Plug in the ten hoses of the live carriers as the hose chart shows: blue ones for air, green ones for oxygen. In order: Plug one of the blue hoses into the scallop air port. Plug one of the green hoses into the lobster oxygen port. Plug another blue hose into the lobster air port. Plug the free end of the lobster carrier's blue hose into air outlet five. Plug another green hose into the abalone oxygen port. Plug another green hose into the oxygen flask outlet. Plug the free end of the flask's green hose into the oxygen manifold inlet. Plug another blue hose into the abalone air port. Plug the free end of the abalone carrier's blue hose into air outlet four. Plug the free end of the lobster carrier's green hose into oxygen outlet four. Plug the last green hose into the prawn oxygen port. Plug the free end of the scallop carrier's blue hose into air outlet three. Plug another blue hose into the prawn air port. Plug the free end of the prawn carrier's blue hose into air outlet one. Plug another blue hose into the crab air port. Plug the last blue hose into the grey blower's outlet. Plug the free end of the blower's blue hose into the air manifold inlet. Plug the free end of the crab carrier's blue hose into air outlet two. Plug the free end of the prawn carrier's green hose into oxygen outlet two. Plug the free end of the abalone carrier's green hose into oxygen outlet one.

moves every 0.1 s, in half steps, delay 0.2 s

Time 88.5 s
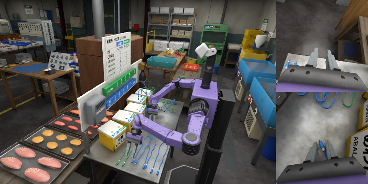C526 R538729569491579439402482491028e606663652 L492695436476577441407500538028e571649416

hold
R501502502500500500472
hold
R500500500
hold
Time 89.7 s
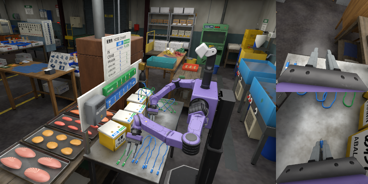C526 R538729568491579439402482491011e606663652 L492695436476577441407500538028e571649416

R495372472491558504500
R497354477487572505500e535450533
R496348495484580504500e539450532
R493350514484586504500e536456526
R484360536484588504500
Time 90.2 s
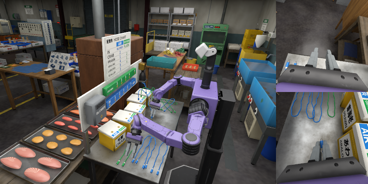C526 R537707565471576442405481524011e609655657 L492695436476577441407500538028e571649416

R476370557484590504500
R467384578484590504500
R461396597484590504500
R454410616484590504500
R447422631484590504500
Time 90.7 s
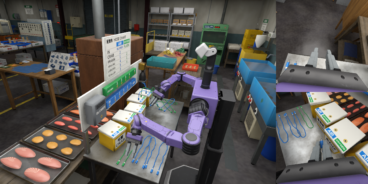C526 R533681574439570462436484575011e616646662 L492695436476577441407500538028e571649416

R439438643486588503500
R432452652486586503500
R426468653488582503500e490490496
R420482651488578503500
R414494640490572502500
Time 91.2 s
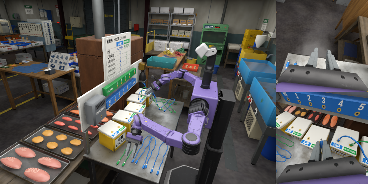C526 R522667600424565497489492599011e620640663 L493695436476577441407500538028e571649416

R415502627490562502500
R427506596494548500500
R443506566496532501500
R466504538498518501500
hold
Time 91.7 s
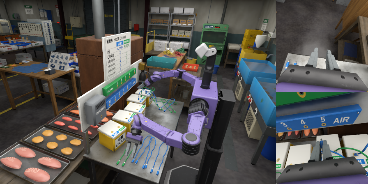C526 R506665625428565525532500595011e614639661 L492695436476577441407500538028e571649416

hold
hold
hold
R500502500
hold
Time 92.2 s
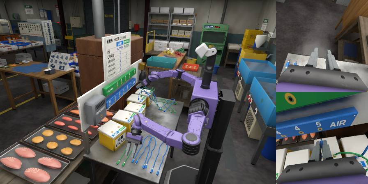C526 R503666628429565528537500593011e611639659 L493695436476577441407500538028e571649416

hold
hold
hold
R498500501
R485500506499500496500
R470500512497500493500
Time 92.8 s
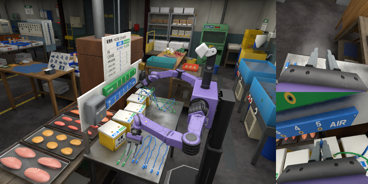C526 R503666628429565528537500593011e611639659 L492695436476577441407500538028e571649416

R455500518496500489500
R445500520495500487500
R452500519
R461500516
R474500510
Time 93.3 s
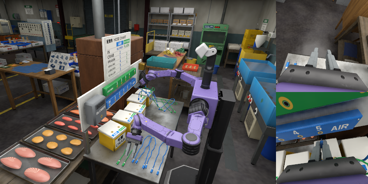C526 R497666630433569527537500593011e607638656 L493695436476577441407500538028e571649416

R481502507
hold
hold
hold
hold
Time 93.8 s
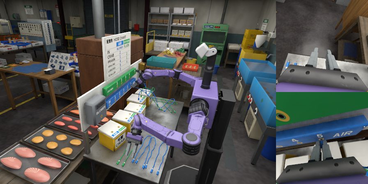C526 R492666632434571526537500593011e603638653 L493695436476577441407500538028e571649416

hold
R489502504
R483502507
R478504511
R475504512
R474504510
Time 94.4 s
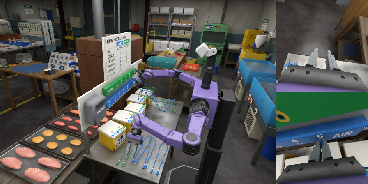C526 R491666632435571526537500593011e602638653 L493695436476577441407500538028e571649416

R478504509
R493502503
R502500499
R504500499
hold
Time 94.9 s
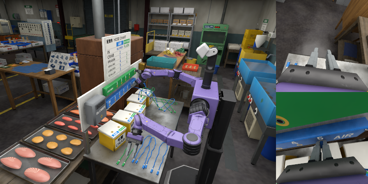C526 R490666633435572526537500593011e601638652 L493695436476577441407500538028e571649416

R504500500500500500500
hold
hold
hold
hold
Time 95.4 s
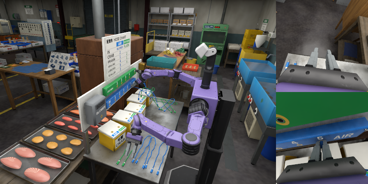C526 R490666633434571526537500593011e602638653 L492695436476577441407500537028e571649416

hold
R504500499500500500517
hold
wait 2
R506492498 L497504508
R517480493 L492514518498500501500
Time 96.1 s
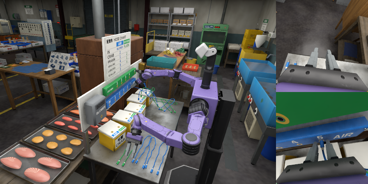C526 R491666633434570526537500593028e602638653 L493695436476577441407500538028e571649416

R540464488500492500500 L484530541494504502500
R568452488500476500500 L475548566489506504500
R599452495499456503500e602508560 L465564590483510507500e382370593
R629464509499436503500 L459576607482512509500e366392627
R648482525497424503500 L456584615482514509500e368438648
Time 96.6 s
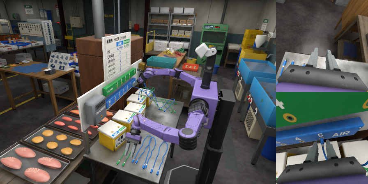C526 R495662631433570524534500594028e606636656 L490699440475575439408500538028e565640419

R659496536498418505500 L454588616482514509500e381480653
R663508540498416505500 L459582596486512508500e407508634
R662518545498416505500 L467568569e438522598
R660528550497416503500 L477548539497506503500e467522556
R658536555498416505500 L488526518
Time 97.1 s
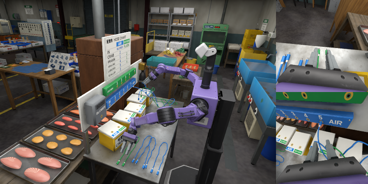C526 R523658635428569490487501599028e639641668 L481714461466564431411501545028e540626446

R654544561496418506500 L494512507
R650552567496418506500
R643558572496420506500
R633564574495422504500
R613560567495436504500
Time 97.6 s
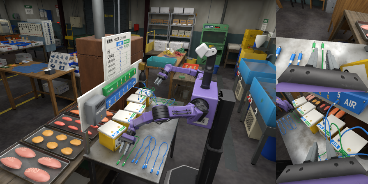C526 R554665646443567452436501577028e668641666 L479720466463562431412500547028e535629454

R586552554496456501500
R555538536498476501500
R530522520
hold
hold
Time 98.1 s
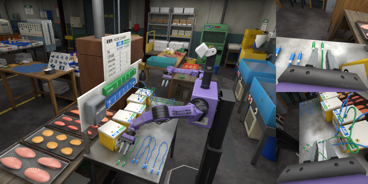C526 R575676658464564432412500547028e672641664 L479720466463562431412500548028e535629454

hold
hold
L490510485502502499500
L480520471
L471536454504504499500
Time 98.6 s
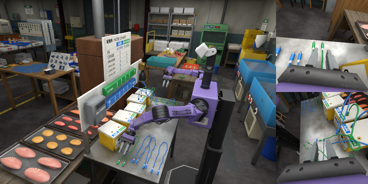C526 R576678659465564432411500545028e672641664 L479721466463562431412500548028e535629454

L468542448
L472542453504502499500
L479534463
L487522479e500520494
L494514490
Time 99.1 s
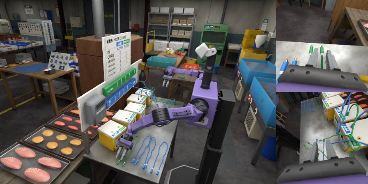C526 R576677659465564432411500545028e672641664 L474727458462564433413500549028e536633451

hold
hold
L500502500
L500502500500502500472
hold
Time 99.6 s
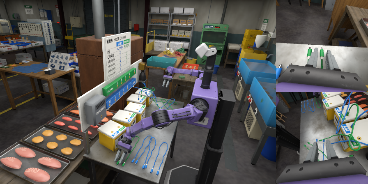C526 R576677659465564432411500545028e672641664 L472730455463564433413500549028e536635451

hold
hold
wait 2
L500484500
L503462503
L524424516502498499500
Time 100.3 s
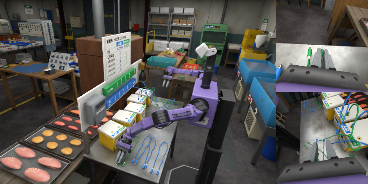C526 R576677659465564432411500545028e672641664 L472730456462564434413500550011e536635451

L550396534506498498500e535448454
L577378553512496493500e549442439
L593372566520496490500
L601374574526496485500
L605378579530496484500
